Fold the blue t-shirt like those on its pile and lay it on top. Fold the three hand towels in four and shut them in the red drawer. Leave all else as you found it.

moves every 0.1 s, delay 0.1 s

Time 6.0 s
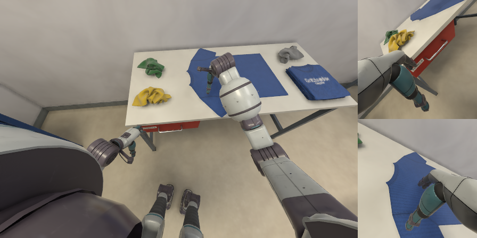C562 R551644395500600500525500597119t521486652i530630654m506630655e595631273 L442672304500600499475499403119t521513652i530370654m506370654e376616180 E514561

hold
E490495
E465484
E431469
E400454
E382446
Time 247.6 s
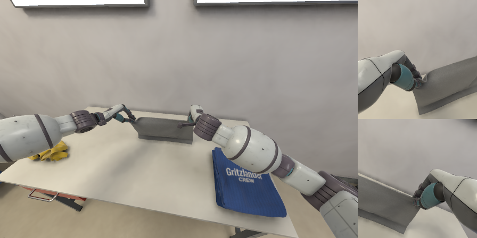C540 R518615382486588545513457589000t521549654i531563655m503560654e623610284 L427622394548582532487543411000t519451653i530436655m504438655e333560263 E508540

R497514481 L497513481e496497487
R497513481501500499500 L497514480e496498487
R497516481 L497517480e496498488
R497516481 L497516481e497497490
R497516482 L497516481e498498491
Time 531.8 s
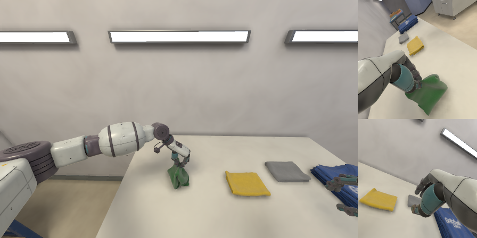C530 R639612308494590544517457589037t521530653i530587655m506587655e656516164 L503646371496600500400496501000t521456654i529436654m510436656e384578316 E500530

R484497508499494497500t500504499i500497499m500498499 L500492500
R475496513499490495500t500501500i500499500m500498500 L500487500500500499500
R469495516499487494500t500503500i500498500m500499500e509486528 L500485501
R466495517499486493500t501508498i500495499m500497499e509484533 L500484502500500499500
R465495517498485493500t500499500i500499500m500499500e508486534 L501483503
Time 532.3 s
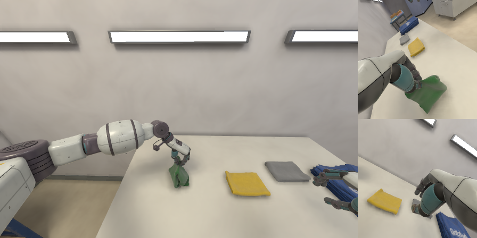C530 R630610313495590542501458591032t522532653i530585654m506585654e658512173 L503642371497600500400497501000t521456654i529436654m510436656e383576316 E500530

R465496517498485494500t499497500i500502500m500501500e508488534 L500485502
R466495516499486494500t499495502i500503501e506487535 L501484502500501499500
R467495516499486494500t500498501 L501484502
R466496516499485494500 L501486502500500499500
R466497516499485493500 L501486503
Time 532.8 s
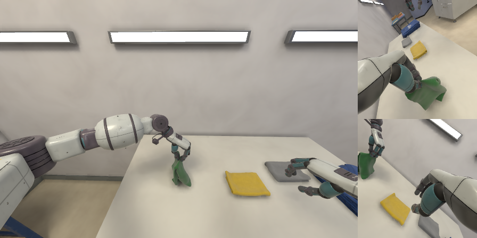C530 R611608322496592538472462588033t521531653i530584655m506585654e662504193 L503633372498600500400498502000t521456653i529436654m510436656e383573317 E500530

R466498515499486493500 L501487503500500499500
R467499514500486494500e502495536 L501488503
R467499514502486494500 L501488503499500499500
R468499513504486494500 L503488503
R468500512506487494500 L504489504500500499500
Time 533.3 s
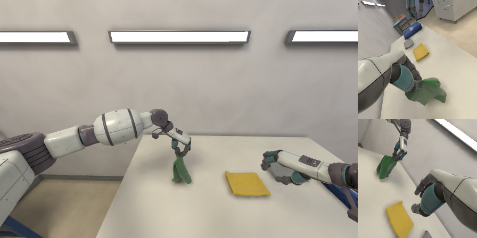C530 R593607330498593537445469577033t521531653i530584655m506585654e663498214 L504626373500600500400500501000t521456653i529436654m510436656e383571317 E500530

R468501512507487494500 L505489505
R467501512506487494500 L505489506500500499500e504493504
R468500512506486494500 L506489507
R468501512507486494500 L507491508500500499500
R469502512507487494500 L508492508
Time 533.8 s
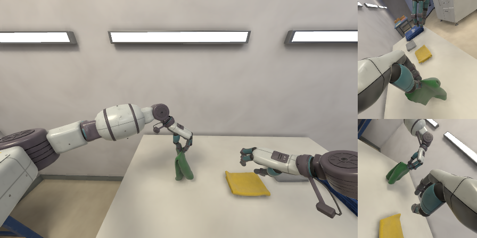C530 R575607337500589546424470557033t521531653i530584655m506585654e663501232 L507620377501600500400501501000t521456653i529436654m510436656e386568320 E500530

R469502512506487494500 L508490509501500499500
R469501511506487493500e490498537 L509490510
R468502510507486493500e488498537 L509492510500500499500
R468502511507486494500 L510493510
R470503511506487494500 L510493511500500499500
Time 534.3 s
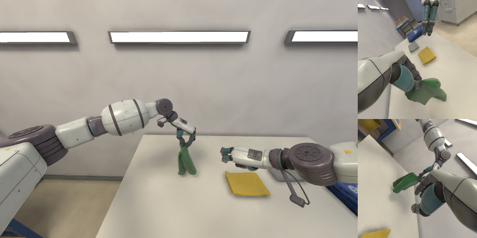C530 R558607343498583556409476533033t521531653i530584655m506585654e658500253 L511615381503600500400503501000t521456653i529436654m510436656e391567323 E500530

R471503511506487494500 L512492511501500498500
R472503510506487494500 L511494511
R476503507505489495500 L509496509
R483502505504492497500 L506496507e508495504
R492501503 L504498503
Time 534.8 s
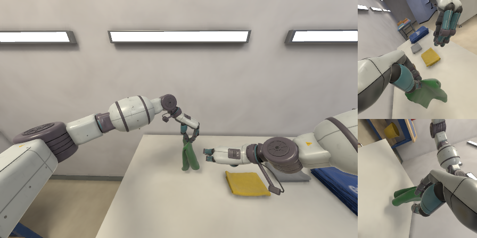C530 R542609348494577564402485509033t521531653i530584655m506585654e650498270 L517612387505600500400505501000t521456653i529436654m510436656e397566326 E500530

R498500500501499500500
hold
hold
hold
hold
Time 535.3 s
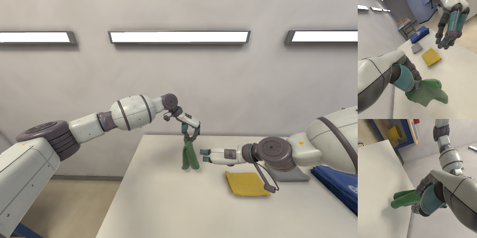C530 R540609349493576565401486505033t521531653i530584655m506585654e649499273 L518612388505600500400505501000t521456653i529436654m510436656e398566327 E500530

hold
hold
hold
hold
hold
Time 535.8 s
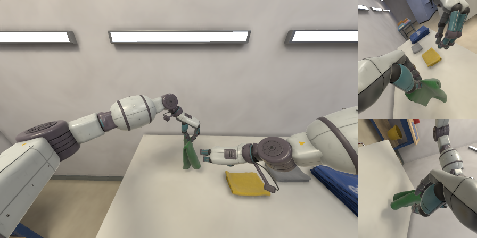C530 R540609349493576565401486505033t521531653i530584655m506585654e649500273 L518612388505600500400505501000t521456653i529436654m510436656e398565327 E500530

hold
hold
hold
hold
hold
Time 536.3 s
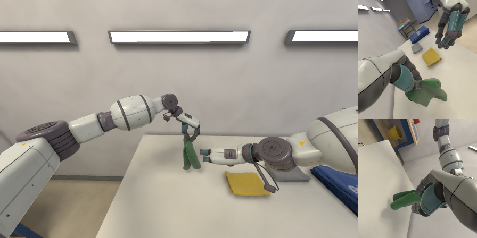C530 R540609349493576565401486505033t521531653i530584655m506585654e649500273 L518612388505600500400505501000t521456653i529436654m510436656e398566327 E500530

hold
hold
hold
hold
hold
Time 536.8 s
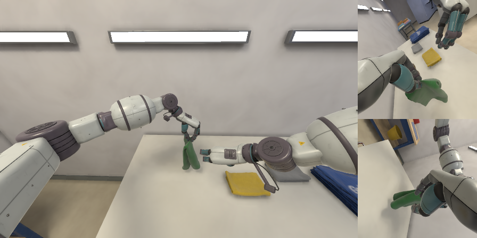C530 R540609349493576565401486505033t521531653i530584655m506585654e649500273 L518612388505600500400505501000t521456653i529436654m510436656e398565327 E500530

hold
hold
hold
hold
hold
hold
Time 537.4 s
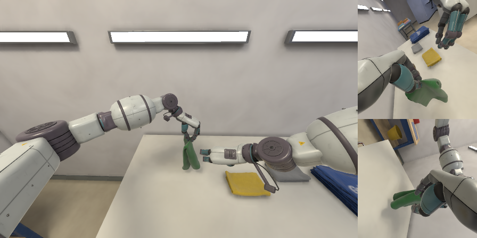C530 R540609349493576565401486505033t521531653i530584655m506585654e649500273 L518612388505600500400505501000t521456653i529436654m510436656e398565327 E500530

hold
hold
hold
hold
hold
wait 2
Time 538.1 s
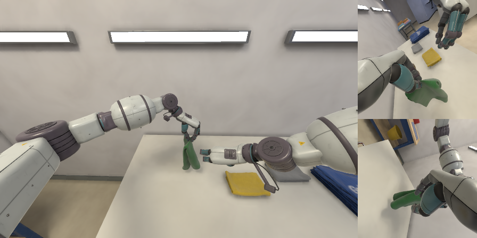C530 R540609349493576565401486505033t521531653i530584655m506585654e649500273 L518612388505600500400505501000t522456653i529436654m510436656e398565327 E500530

Re506509497
Re510515495
R501500500e511516494
Re510516494 L500499500
Re509516495
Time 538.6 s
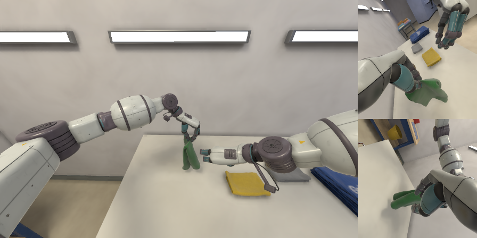C530 R540609349493576565401486505033t521531653i530584655m506585654e652504271 L518612388505600500400505501000t522456653i529436654m510436656e398565327 E500530

Re509516495
Re508515495
Re507516496
Re508515495
Re509517494
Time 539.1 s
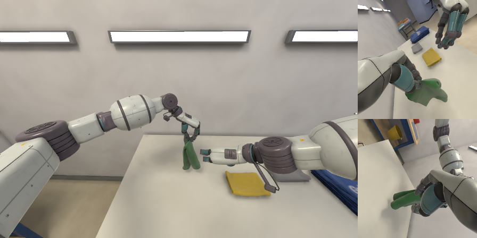C530 R540609349493576565401486505033t521531653i530584655m506585654e657512269 L518611388505600500400505501000t522456653i529436654m510436656e398565327 E500530

Re508518495
Re507517495
Re508518495
Re507519495
Re507520494 Le499500500
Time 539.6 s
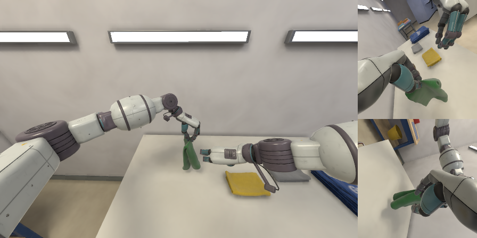C530 R540609349493576565401486505033t522531653i530584655m506585654e660521266 L518612388505600500400505501000t522456653i529436654m510436656e398566327 E500530

Re507522494 L500501499499500500500
Re506521494
Re506522494
Re506524494
Re506523493
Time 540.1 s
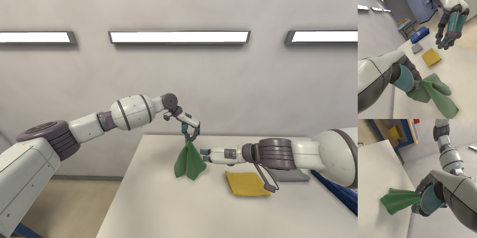C530 R540609349493576565401486505033t521531653i530584655m506585654e664532264 L518612388505600500400505501000t522456653i529436655m510436656e398566327 E500530

Re504523494
Re503523495
Re503521495
Re502517496
hold
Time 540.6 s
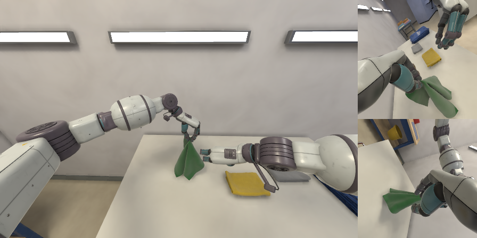C530 R540609349493576565401486505033t521531653i530584655m506585654e666544261 L518611388505600500400505501000t522456653i529436655m510436656e398566327 E500530

hold
R500501500
hold
hold
hold
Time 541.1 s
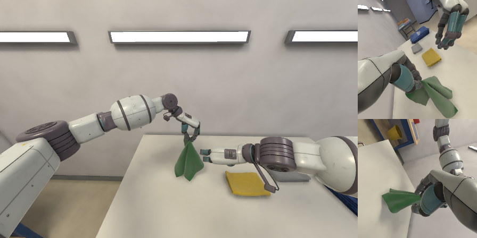C530 R540609349493576565401486505033t521531653i530584655m506585654e666546260 L518611388505600500400505501000t522456653i529436655m510436656e398566327 E500530

hold
hold
hold
hold
hold
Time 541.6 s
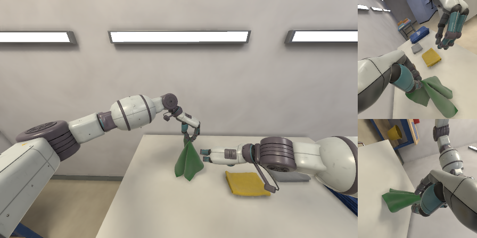C530 R540609349493575565401486505033t521531653i530584655m506585654e666546260 L518611388505600500400505501000t521456653i529436655m510436656e398566327 E500530

hold
hold
hold
hold
hold
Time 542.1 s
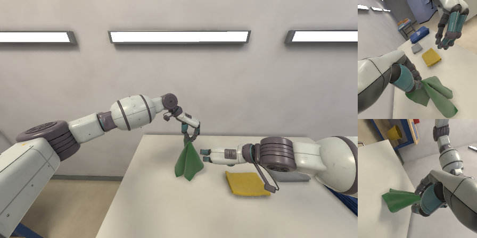C530 R540609349493575565401486505033t521531653i530584655m506585654e666546260 L518611388505600500400505501000t521456653i529436655m510436656e398566327 E500530

hold
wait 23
L498492501500500499500
L496482502
L494472503500499498500
L492466503500499498500e493485498
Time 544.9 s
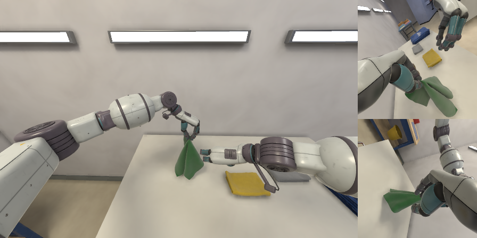C530 R540609349493575565401486505033t521531653i530584655m506585654e666546260 L517608388506600500400506501000t521456653i529436655m510436656e398565326 E500530

L490463504500499497500e492483498
L489463505500499497500e493484498
L488466506500499498500e494487498
L488464507500499498500e495487499
L488464507500499497500e495487499
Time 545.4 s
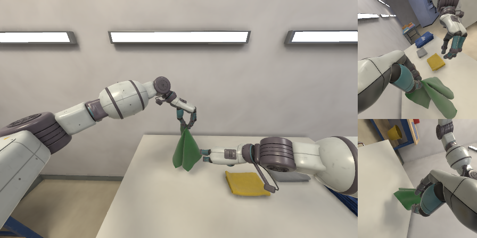C530 R540609350493575565401486505033t521531653i530584655m506585654e666546260 L512589391511599501401511499000t521456653i529436655m510436656e394557326 E500530

L487466507499499497500e495488498
L486464508500499497500e495488498
L485466508500499497500e495488497
L484468508500498497500
R500499500 L483466509500498497500
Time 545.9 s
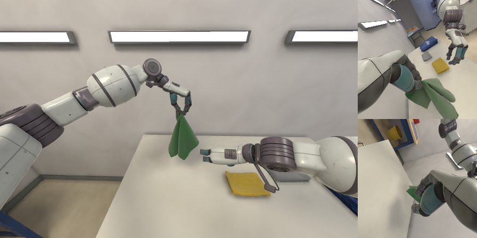C530 R540609349493576565401486505033t521531653i530584655m506585654e666546260 L505570395516599500401516497000t521456653i529436655m510436656e391550324 E500530

L483468510500499497500
L482468511500499496500
L481468511500498496500e496488498
L480470511500498497500e496487497
L483475510500499498500e499489499
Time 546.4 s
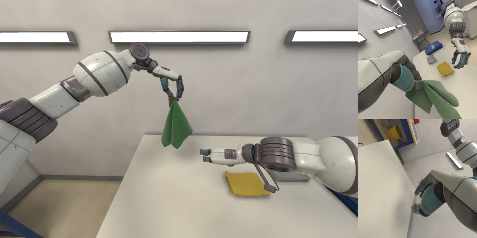C530 R540609349493576565401486505033t521531653i530584655m506585654e666546260 L496552400523597501403523494000t521455653i529436655m510436657e389545323 E500530

L489483507500499498500
L495492504
hold
hold
hold
